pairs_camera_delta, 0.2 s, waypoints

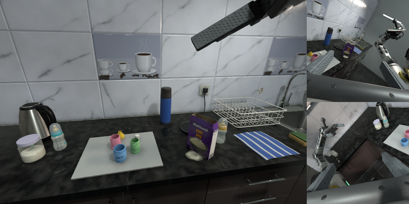R 49 -89 123, -86 43 26, 31 4 95, 110. L -346 -11 114, 83 -13 55, 56 6 -83, 110. Base. Camera 440, 0 -94 -35

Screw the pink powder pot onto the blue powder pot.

R: position x=+0 y=+0 z=+1 rotation rx=+0.0 ry=+0.0 rz=+0.0 | L: position x=+0 y=+0 z=+1 rotation rx=+0.0 ry=+0.1 rz=+0.0 | base forward=+42 left=+2 turn_left=+6.0
